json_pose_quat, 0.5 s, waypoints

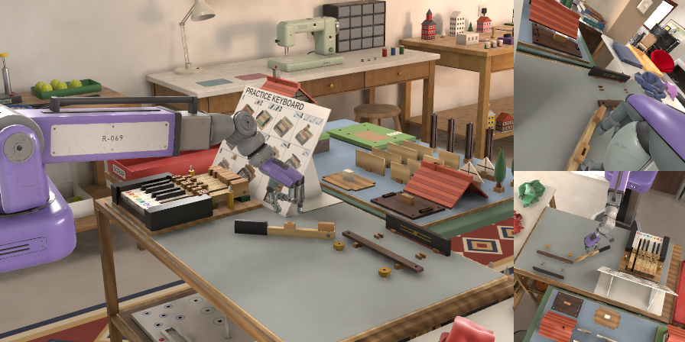R 677 38 85, 1 1 -100, 76 -64 0, 19, tips 15 21 122, 15 74 123, 6 36 87, -9 32 79, -18 32 70. Base. Camera -86 -1384 714, 41 86 -31, 90 -44 -4
{"arm": {"position": [0.677, 0.038, 0.085], "rotation": [0.003, -0.907, -0.421, -0.006], "gripper": 0.019, "thumb": [0.015, 0.021, 0.122], "index": [0.015, 0.074, 0.123], "middle": [0.006, 0.036, 0.087], "ring": [-0.009, 0.032, 0.079], "little": [-0.018, 0.032, 0.070]}, "base": [0.000, 0.000, 0.000]}

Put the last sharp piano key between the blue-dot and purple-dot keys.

{"arm": {"position": [0.676, 0.038, 0.047], "rotation": [0.004, -0.907, -0.422, -0.002], "index": [0.015, 0.074, 0.124], "ring": [-0.009, 0.032, 0.078], "little": [-0.017, 0.032, 0.071]}}
